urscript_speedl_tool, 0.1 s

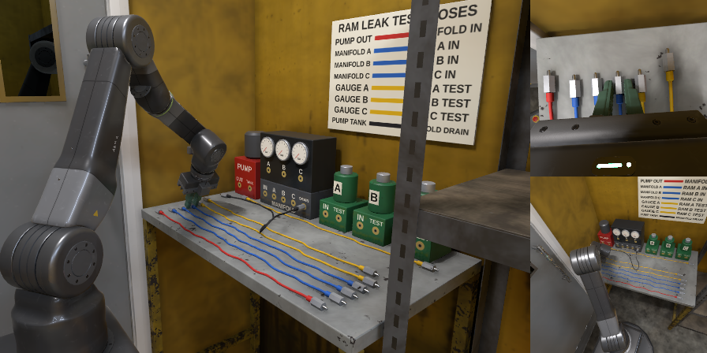R -226 359 1163, -33 85 41, 78 -1 63, 15. Base. Camera 376, 0 23 97, 100 0 0

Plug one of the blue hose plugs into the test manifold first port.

speedl(in_tool([0.012, 0.011, -0.025, -0.03, -0.03, 0.08]), a=5)
rq_move(255)
set_base([0.000, 0.000, 0.00])
